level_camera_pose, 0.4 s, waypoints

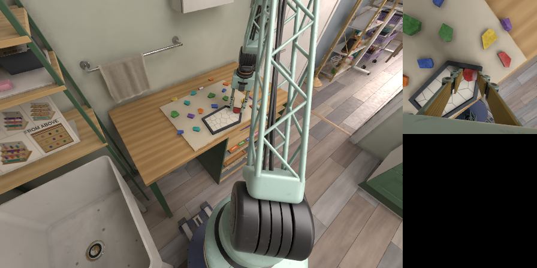R 233 732 819, 0 100 0, 97 0 -25, 47. Base. Camera 784, 0 77 63, 100 0 0
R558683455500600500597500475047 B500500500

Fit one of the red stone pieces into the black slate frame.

R558682455500600500597500475062
